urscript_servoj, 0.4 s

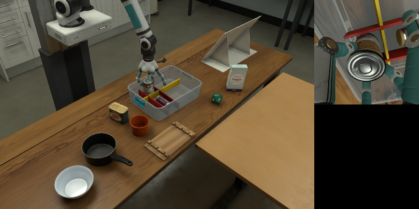R joints -17 43 109 1 28 91, 527 148 97, -1 0 -100, 27 -96 0, 62, tips 0 -39 147, 89 -29 145, 23 31 147, -23 31 146, -90 -29 145. Torso joints 754. Base. Camera 1452 -767 1011, -52 56 -64, 73 69 1
servoj([-0.3035, 0.7565, 1.9101, 0.0110, 0.4805, 1.5940])
rq_move(156)
set_thumb([0.000, -0.039, 0.147])
set_index([0.089, -0.029, 0.145])
set_middle([0.023, 0.031, 0.147])
set_ring([-0.023, 0.031, 0.146])
set_little([-0.090, -0.029, 0.145])
set_torso([0.754])
set_base([0.000, 0.000, 0.0000])

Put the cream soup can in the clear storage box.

servoj([-0.3036, 0.7548, 1.9101, 0.0097, 0.4834, 1.6042])
rq_move(128)
set_thumb([0.000, -0.046, 0.147])
set_index([0.103, -0.033, 0.137])
set_middle([0.028, 0.038, 0.147])
set_ring([-0.028, 0.038, 0.146])
set_little([-0.103, -0.033, 0.136])
